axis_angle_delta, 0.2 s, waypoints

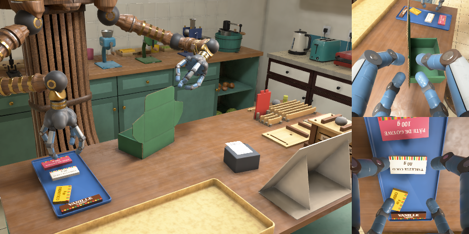R 602 -420 127, 0 0 -100, 89 46 0, 106, tips 0 -63 179, 63 0 179, 0 63 179, -63 0 179. L 714 183 298, 7 -86 -50, -68 -41 61, 37, tips 0 28 179, 28 0 179, 0 -28 179, -27 0 179. Base. Camera 1764 -1063 807, -61 69 -39, 75 67 2

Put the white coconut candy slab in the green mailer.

right position: -0.1 -0.1 -0.9; gripper: 10.6; thumb: 0.0 0.0 0.0; index: 0.0 0.0 0.0; middle: 0.0 0.0 0.0; ring: 0.0 0.0 0.0
left position: 0.0 0.0 0.0; rotation: -0.47 -0.80 0.37 0.1; gripper: 3.7; index: 0.0 0.0 0.0; middle: 0.0 0.0 0.0; ring: 0.0 0.0 0.0
base: 0.0 0.0 0.0
